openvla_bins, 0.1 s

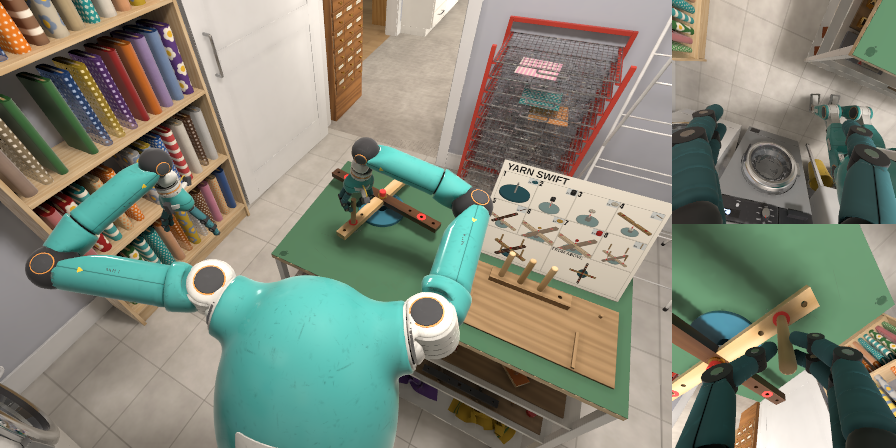R 57 -61 1109, -8 54 84, -96 19 -22, 12, tips 0 -16 145, 12 14 146, -12 13 146. L -413 11 1009, 5 66 75, 98 12 -17, 126, tips 0 75 145, 12 -74 147, -12 -74 147. Base. Camera 955, -5 -66 -75

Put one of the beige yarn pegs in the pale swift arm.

128 128 128 128 128 128 67 128 128 128 128 129 128 128 129 128 128 128 128 128 128 128 255 128 128 128 128 128 128 128 128 128 128 128 128
